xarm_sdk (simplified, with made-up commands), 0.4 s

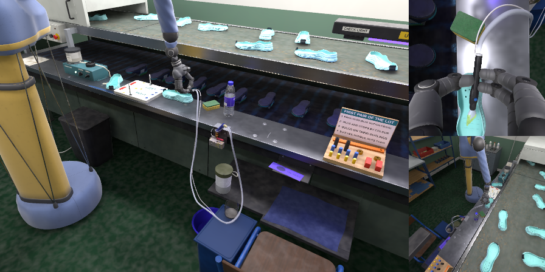R 181 -941 843, -3 -34 -94, -82 54 -18, 6, tips 0 -16 158, 15 13 159, -15 12 160. Base. Camera -1419 -1101 1562, 83 3 -55, 4 -100 1
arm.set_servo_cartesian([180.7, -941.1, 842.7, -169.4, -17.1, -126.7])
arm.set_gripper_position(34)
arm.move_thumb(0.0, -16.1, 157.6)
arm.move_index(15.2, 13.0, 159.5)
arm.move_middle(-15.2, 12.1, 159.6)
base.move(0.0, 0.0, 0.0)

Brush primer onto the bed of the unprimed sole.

arm.set_servo_cartesian([210.1, -931.5, 835.2, -169.6, -21.4, -121.6])
arm.set_gripper_position(0)
arm.move_thumb(0.0, 0.9, 146.5)
arm.move_index(15.2, -1.1, 151.4)
arm.move_middle(-15.2, -3.0, 150.9)
base.move(0.1, 0.2, 0.0)
